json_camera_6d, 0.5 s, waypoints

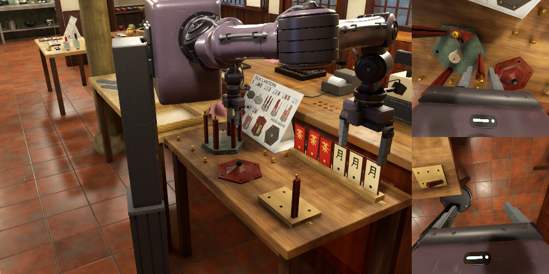R 378 33 932, 3 91 41, 45 35 -82, 110. L 127 -72 1767, 3 91 41, 57 32 -76, 36. Base. Camera 826, -4 -91 -41
{"right": {"position": [0.378, 0.033, 0.932], "rotation": [0.892, -0.214, 0.398, 0.451, 0.353, -0.820], "gripper": 0.110}, "left": {"position": [0.127, -0.072, 1.767], "rotation": [0.823, -0.258, 0.506, 0.567, 0.320, -0.759], "gripper": 0.036}, "base": [0.000, 0.000, 0.000]}

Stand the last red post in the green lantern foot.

{"right": {"position": [0.377, 0.032, 0.932], "rotation": [0.892, -0.214, 0.398, 0.451, 0.354, -0.820], "gripper": 0.110}, "left": {"position": [0.131, -0.127, 1.722], "rotation": [0.823, -0.259, 0.506, 0.568, 0.319, -0.759], "gripper": 0.036}, "base": [0.000, 0.000, 0.000]}
